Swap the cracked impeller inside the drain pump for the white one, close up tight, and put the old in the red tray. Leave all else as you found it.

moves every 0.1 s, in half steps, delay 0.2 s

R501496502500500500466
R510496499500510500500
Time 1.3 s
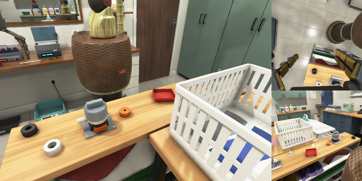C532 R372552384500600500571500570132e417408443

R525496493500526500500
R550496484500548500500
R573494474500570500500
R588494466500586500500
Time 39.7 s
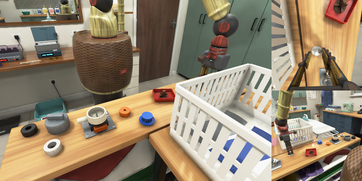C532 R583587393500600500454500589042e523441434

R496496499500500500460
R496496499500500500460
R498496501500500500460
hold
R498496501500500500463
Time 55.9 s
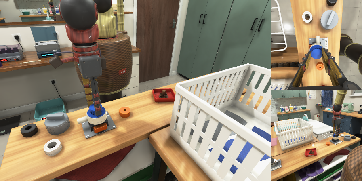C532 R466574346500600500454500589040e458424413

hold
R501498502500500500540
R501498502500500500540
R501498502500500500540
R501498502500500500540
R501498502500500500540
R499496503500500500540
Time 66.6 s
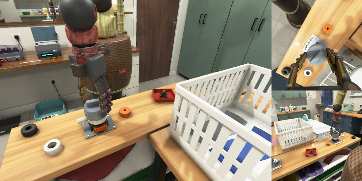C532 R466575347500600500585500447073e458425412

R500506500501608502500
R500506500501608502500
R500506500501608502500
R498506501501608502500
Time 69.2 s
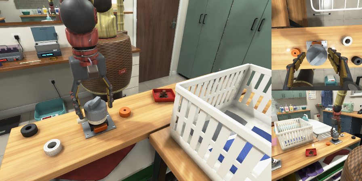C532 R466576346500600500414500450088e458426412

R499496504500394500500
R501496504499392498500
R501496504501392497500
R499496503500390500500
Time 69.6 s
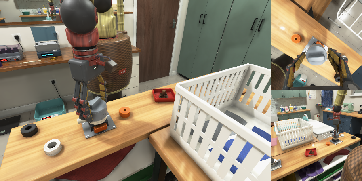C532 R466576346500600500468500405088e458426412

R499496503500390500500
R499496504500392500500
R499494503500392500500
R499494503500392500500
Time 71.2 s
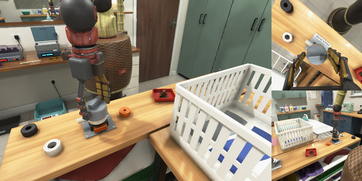C532 R466576346500600500534500594088e458425412

hold
hold
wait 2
R501496504498500501460
R501496504498500501460
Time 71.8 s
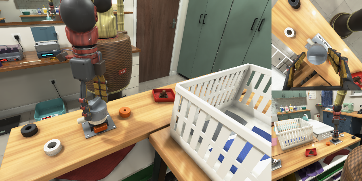C532 R466575346500600500524500597088e458425412

R499496504500500500460
R499496503
hold
R501498502500500500460
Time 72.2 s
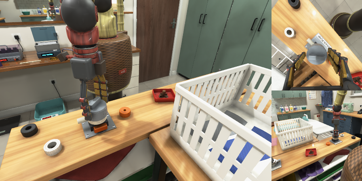C532 R466575346500600500524500597086e458425412

R501498502500500500460
R501498502498500501490
R501498502498500501490
R501498502500500500490
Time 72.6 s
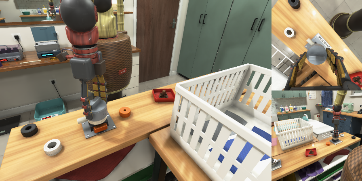C532 R466575346500600500524500597074e458425412

R501498502500514500500
R501498502498538501500
R501498502498566501500
R501498502498592501500
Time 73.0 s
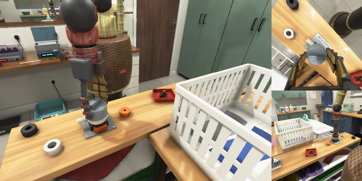C532 R466575346500600500531500595073e458425412

R501498502498608501500
R501498502498612501500
R501498502499612503500
R501498502499614503500
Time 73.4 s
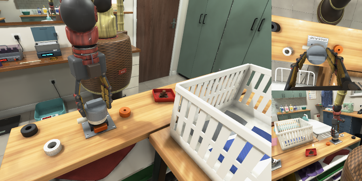C532 R466575346500600500578500562073e458425412

R501498502499614503500
R501498502499614503500
R501498502501614502500
R501498502501614504500
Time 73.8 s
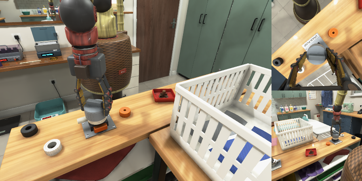C532 R466576346501600500597500475073e458425412

R501498502501612504500
R501498502501612504500
R501498502503614503500
R501498502503614501500
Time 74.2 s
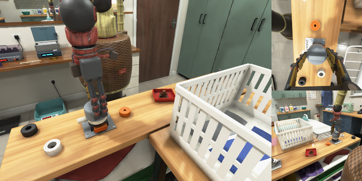C532 R466576346501600500547499412073e458425412

R501498502503612501500
R501498502503612501500
R501498502502602499500
R501498502502584499500
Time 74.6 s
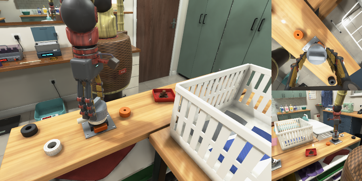C532 R466576346500600500467500406073e458425412

R501498502502566499500
R501498502502554499500
R501498502502548499500
R501498502499542498500
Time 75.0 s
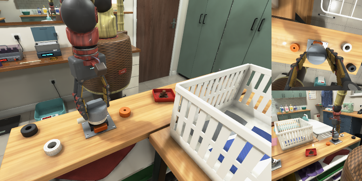C532 R466576346500600500421500439073e458426412

R502498499499532498500
hold
hold
hold
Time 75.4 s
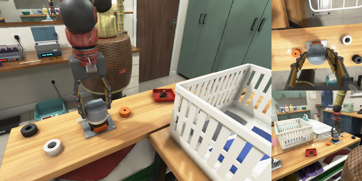C532 R466576346500600501409501458073e458426412

R499498504500506500522
Re501498491
hold
hold
hold
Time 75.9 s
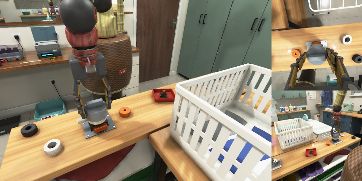C532 R466576346501600501409501459075e458426411

hold
R499496503
hold
R499488503
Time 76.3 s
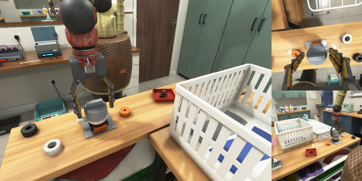C532 R466576346501600501408501461095e458426411

R501470502
R501446502
R499422504
R499408503
R499404503500500500500
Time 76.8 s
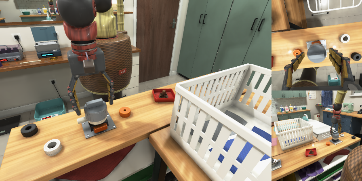C532 R466571346501600501408501461095e457422414

R501416502
R501436502
R501462502
R501482502
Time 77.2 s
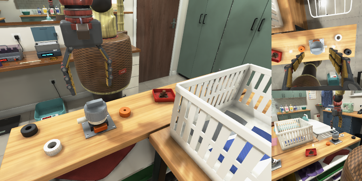C532 R466552346501600500408500461095e456413424

hold
hold
hold
hold
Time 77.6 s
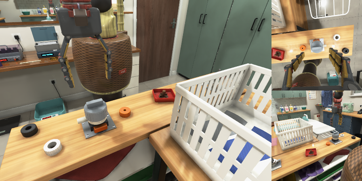C532 R466548346501600500408501461095e456411426

hold
R499496504
hold
hold
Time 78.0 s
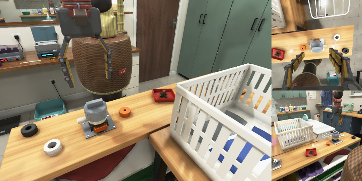C532 R466548346501600501408501461095e456411426

hold
hold
hold
hold
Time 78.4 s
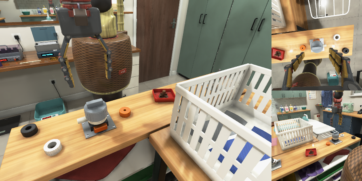C532 R466548346501600501408501461095e456411426

done
